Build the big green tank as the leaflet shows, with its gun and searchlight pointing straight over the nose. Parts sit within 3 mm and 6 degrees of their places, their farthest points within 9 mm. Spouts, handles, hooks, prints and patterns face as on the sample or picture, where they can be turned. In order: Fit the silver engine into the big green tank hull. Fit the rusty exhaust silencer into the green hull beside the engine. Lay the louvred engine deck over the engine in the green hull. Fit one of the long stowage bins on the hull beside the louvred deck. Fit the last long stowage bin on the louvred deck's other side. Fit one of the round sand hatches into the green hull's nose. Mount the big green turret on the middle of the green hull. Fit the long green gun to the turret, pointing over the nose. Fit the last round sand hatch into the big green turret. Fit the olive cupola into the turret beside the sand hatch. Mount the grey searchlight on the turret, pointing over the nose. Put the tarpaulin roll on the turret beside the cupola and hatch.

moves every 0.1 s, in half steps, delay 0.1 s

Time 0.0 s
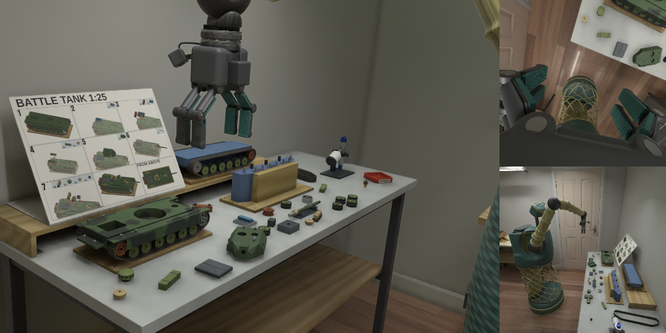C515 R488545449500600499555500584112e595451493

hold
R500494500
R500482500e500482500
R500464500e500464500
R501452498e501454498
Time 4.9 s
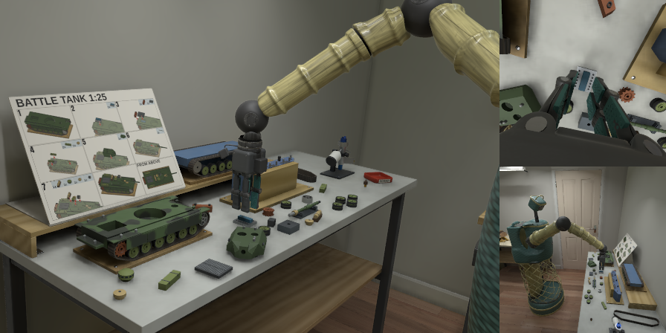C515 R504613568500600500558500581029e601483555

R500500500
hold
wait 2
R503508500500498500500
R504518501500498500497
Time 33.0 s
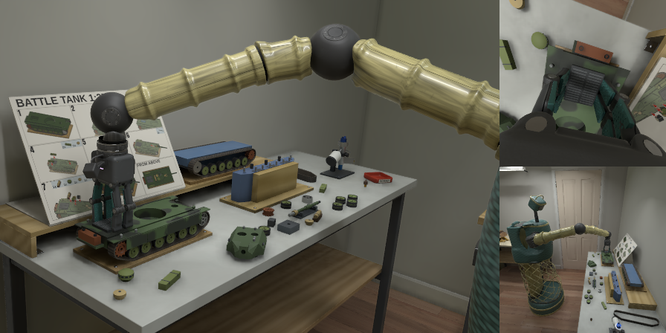C515 R431606506500600499420500560054e545509522

R500514500
hold
hold
R498508499
R498502499501500498508
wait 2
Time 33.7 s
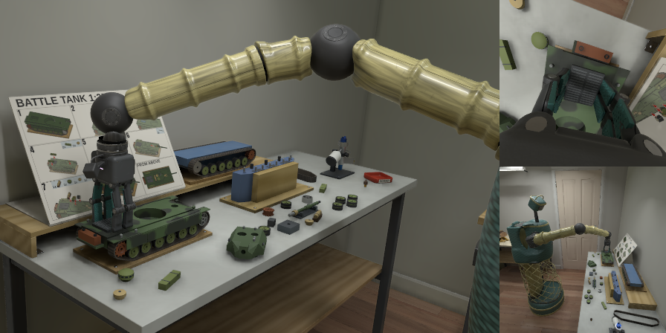C515 R431606506500600499420500560057e545509522

R501498498
R501496498
R500488500e502500504
R503476497500498500497
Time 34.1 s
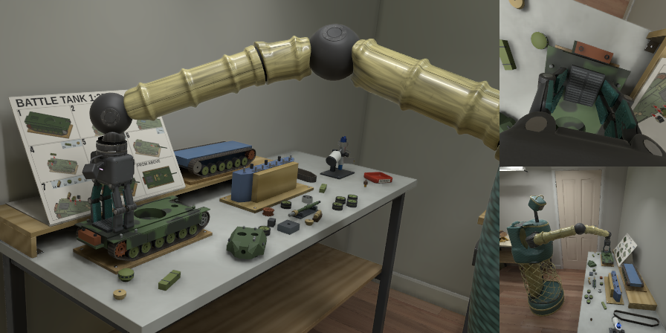C515 R431606506500600500420500560062e545509522

R520464488500496500500
R540458473500492500492
R562470455500484500500
R581492442500480500493e544452528
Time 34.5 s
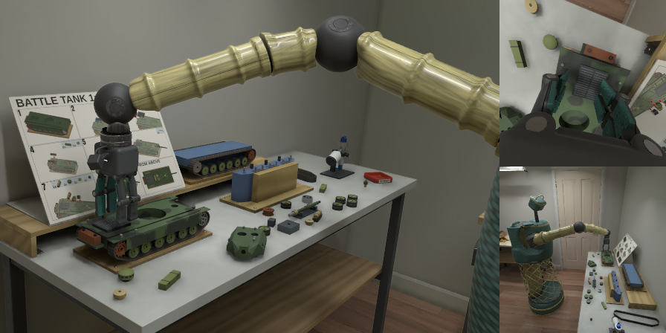C515 R437599502500600500417500556051e551500525

R586506439500478500500e543460530
R587514437498478499495e538466523
R583528439498480499500e527476517
R580544444500482497497e519490515
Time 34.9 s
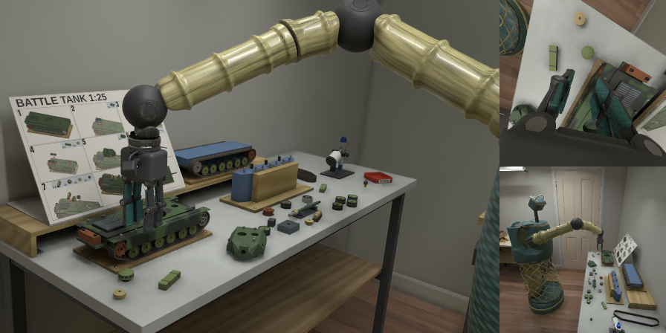C515 R455600489499600500409499542037e559492530

R562554455500484497500
R544560469498488499500
R522550482
R508532494
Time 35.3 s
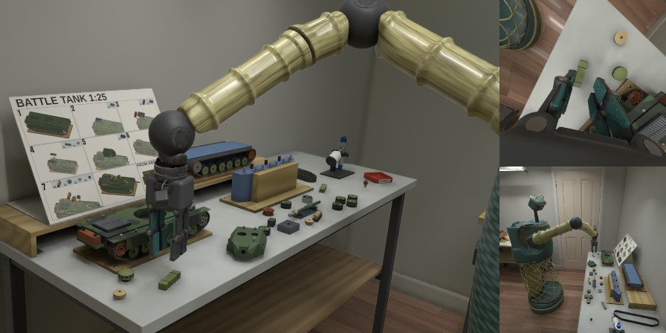C515 R468612481500600500405500533033e559493531

R501514498
hold
hold
R500500500
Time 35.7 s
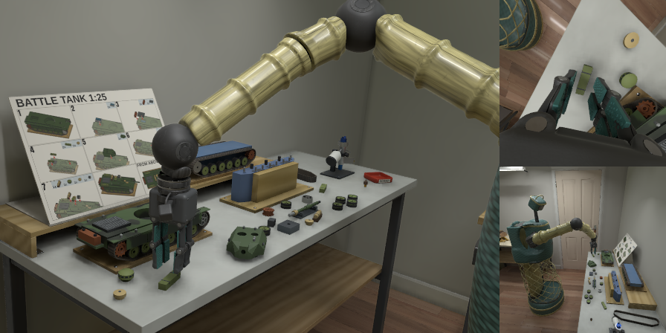C515 R468615480500600500406500533033e558494531

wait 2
R498510499500498500497
R497520497e492518501
R497526497e492520501
R497526500e491516498
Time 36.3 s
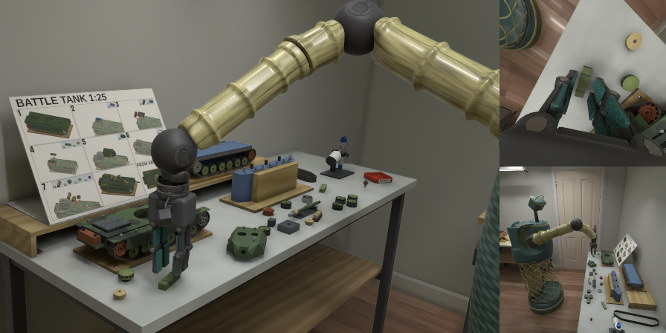C515 R467618480500600500405500532030e557497531

R500522500e491512498
R501520498e493510499
R500512500e497506500
Re498502499
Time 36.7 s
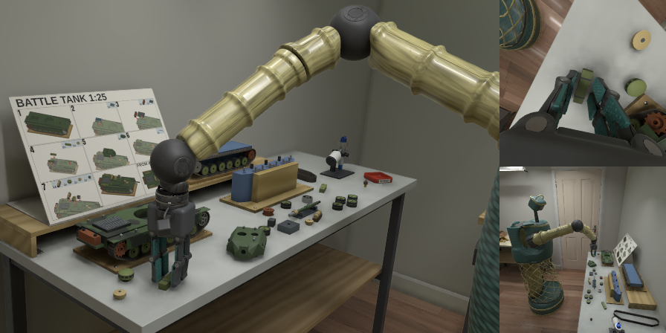C515 R467623480500600500405500532030e556499531

hold
R501498498
R501500498
hold
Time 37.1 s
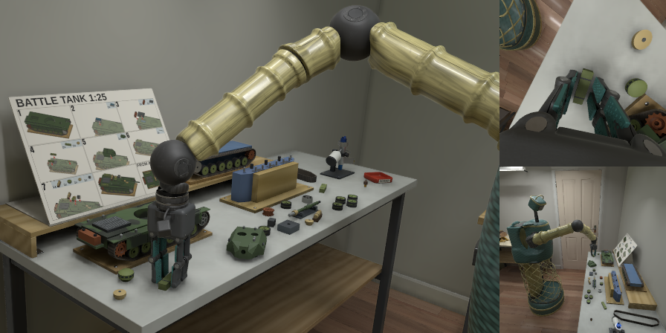C515 R467623480500600500405500532030e556499530

R503500500500500500484
hold
R500500500
hold
hold
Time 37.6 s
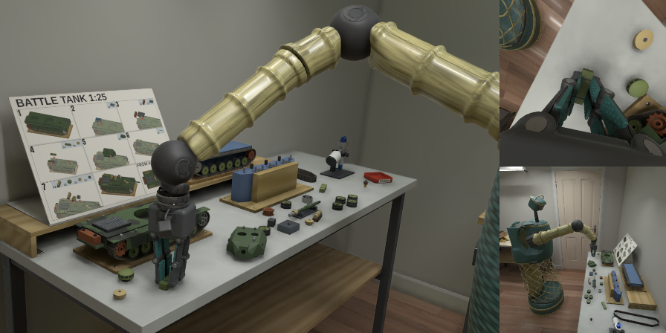C515 R468623480500600500405500532017e556499531

hold
R501490498
R500476500
R496452502500502500500e513480503
R489434507e516476503
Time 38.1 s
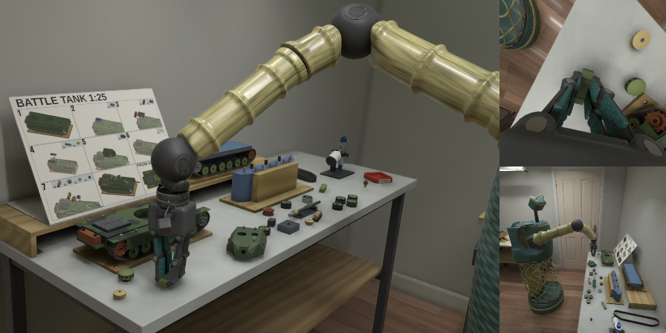C515 R468619480500600500405500532017e557496531

R469426522500506500500e511478499
R449428534500510500500e504486495
R436436543501512498500e494498492
R431446550500512500500
